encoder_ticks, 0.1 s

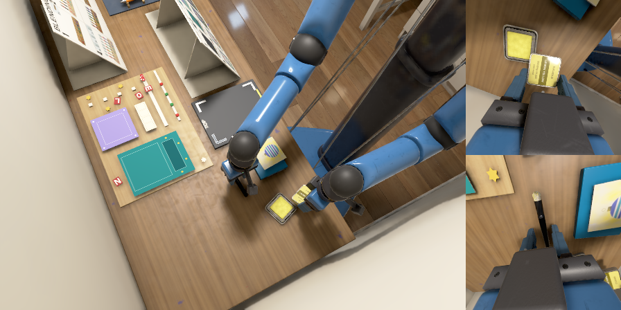R joints -31 21 67 0 -88 117, 497 31 36, 1 0 -100, -100 -7 -1, 34. L joints 1 -16 117 7 -99 -71, 341 195 73, 3 -12 -99, -94 -33 1, 63. Torso joints 786. Base. Camera 720 302 1022, -23 -32 -92, -89 45 6
1700,2291,2808,2048,1049,3376,34,2061,1865,3379,2125,922,1244,63,786,0,0,2048

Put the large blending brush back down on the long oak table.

1699,2286,2866,2048,993,3377,34,2137,1906,3322,2231,954,1180,53,786,0,0,2048
